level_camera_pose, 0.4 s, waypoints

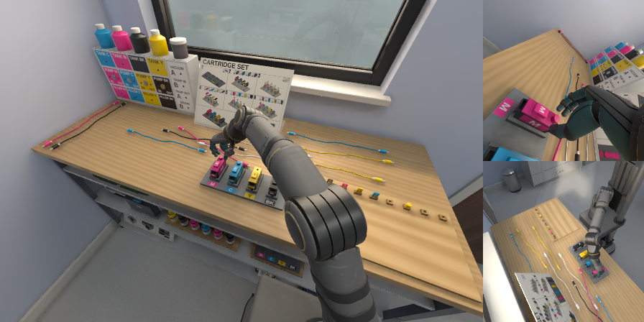R -72 469 483, 1 100 4, -81 -1 58, 24, tips 13 21 105, 20 57 105, 5 58 105. Base. Camera 553, 0 72 70, 100 0 0
R482617371501600504419499558024t500500500i500500500m500500500 B500500500

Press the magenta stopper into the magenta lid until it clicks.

R486617370500600500419500558024i500501500
